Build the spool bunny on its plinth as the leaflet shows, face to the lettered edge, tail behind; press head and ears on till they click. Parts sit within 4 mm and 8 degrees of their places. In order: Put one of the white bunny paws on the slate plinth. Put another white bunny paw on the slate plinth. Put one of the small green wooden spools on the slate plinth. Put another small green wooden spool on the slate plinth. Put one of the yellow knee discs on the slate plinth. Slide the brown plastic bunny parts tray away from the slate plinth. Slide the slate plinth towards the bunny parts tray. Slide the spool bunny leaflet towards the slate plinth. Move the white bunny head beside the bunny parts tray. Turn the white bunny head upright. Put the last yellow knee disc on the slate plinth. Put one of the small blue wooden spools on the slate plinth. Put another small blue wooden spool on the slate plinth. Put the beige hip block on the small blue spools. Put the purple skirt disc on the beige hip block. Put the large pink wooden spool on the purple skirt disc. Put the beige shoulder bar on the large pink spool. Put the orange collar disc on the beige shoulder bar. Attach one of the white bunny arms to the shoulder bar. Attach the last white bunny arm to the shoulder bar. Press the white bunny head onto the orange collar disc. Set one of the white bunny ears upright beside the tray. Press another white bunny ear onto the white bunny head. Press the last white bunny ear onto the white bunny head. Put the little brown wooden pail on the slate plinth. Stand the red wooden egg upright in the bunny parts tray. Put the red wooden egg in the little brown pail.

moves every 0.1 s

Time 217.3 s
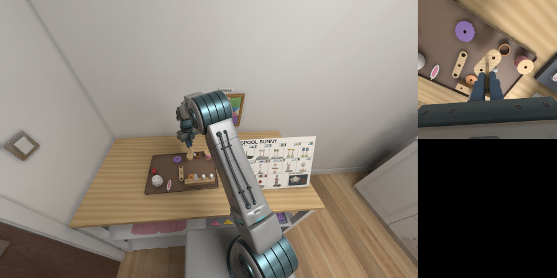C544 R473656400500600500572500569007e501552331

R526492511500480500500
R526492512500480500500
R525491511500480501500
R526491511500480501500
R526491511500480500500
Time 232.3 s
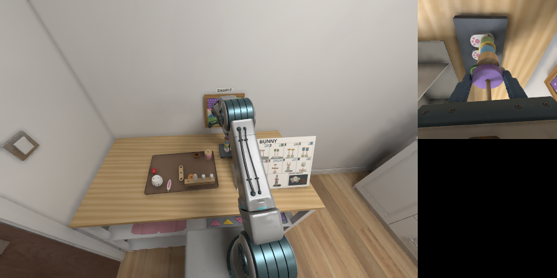C544 R535663427537593506484500599067e522566348

hold
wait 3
R500492500
R499484499
R493476497499504502500e497489492
R485478493499508504500
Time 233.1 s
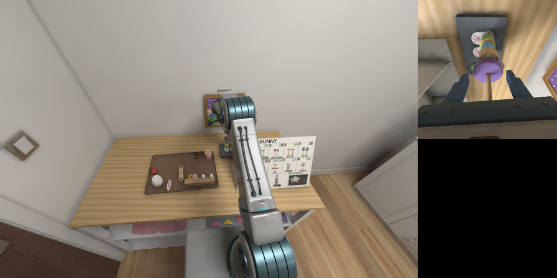C544 R535659427537593506484500599067e522563346

R476489490499512507500
R469504486499515509497
R466514485500517510500
R465517485501517510500
R465516485501517510500
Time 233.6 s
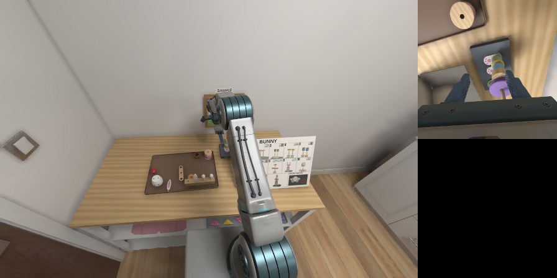C544 R520659420522597498510500599064e519562345

R466515486502517511500
R465516486502517511500
R466518487503516510500
R469524488503515509500
R474530490503513507500
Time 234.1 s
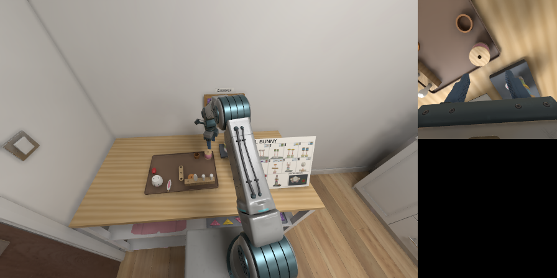C544 R503668414504600498538500593064e517561344

R484529493502508505500
R493523497
R499514500
R500508500500500500500
hold
